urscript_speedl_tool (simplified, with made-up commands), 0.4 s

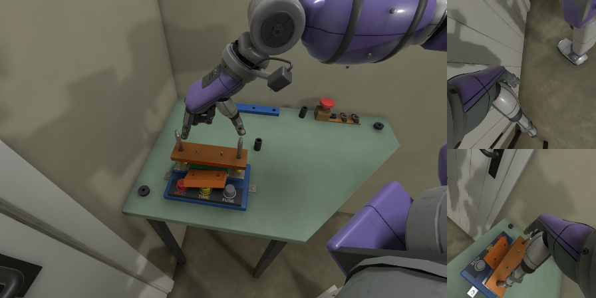R -23 300 295, 7 100 4, -100 8 -2, 72, tips 15 -12 123, 15 106 124, 7 44 74, -10 40 66. L -196 905 -370, 23 76 -60, 52 -62 -59, 96, tips 15 12 123, 21 -106 124, 4 -106 125, -13 -107 122. Base. Head -36 50. Camera 1308, 0 77 64, 100 0 0

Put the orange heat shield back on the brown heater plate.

right: speedl(in_tool([0.066, 0.070, 0.170, 0.05, -0.19, 0.20]), a=5)
right: rq_move(64)
right: set_thumb([0.000, 0.000, 0.000])
right: set_index([0.000, 0.000, 0.000])
right: set_middle([0.000, 0.000, 0.000])
right: set_ring([0.000, 0.000, 0.000])
left: speedl(in_tool([0.000, 0.000, 0.000, 0.00, 0.00, 0.00]), a=5)
left: rq_move(0)
left: set_thumb([0.000, 0.000, 0.000])
left: set_index([0.000, 0.000, 0.000])
left: set_middle([0.000, 0.000, 0.000])
left: set_ring([0.000, 0.000, 0.000])
set_base([0.000, 0.000, 0.000])
set_head([0.00, 0.00])
